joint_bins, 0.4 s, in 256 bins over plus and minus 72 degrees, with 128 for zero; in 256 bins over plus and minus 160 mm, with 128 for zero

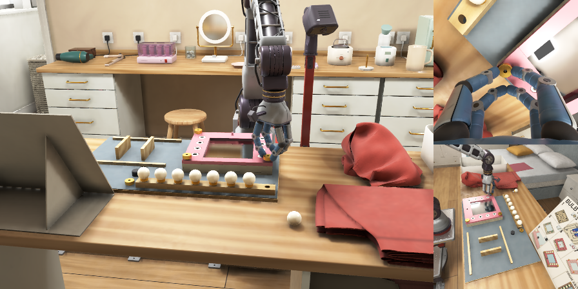R joints -10 4 117 0 59 139, 727 72 870, 0 1 -100, -63 -78 -1, 18, tips 18 -17 147, 18 17 146, -18 7 143, -18 -4 143. Torso joints 180. Base. Camera 1786 87 1314, -92 -15 -37, -15 99 -2

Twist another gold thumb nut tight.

127 130 126 128 128 168 6 128 128 128 128 128 128 128 128 128 128 128 128 128 128 128 128
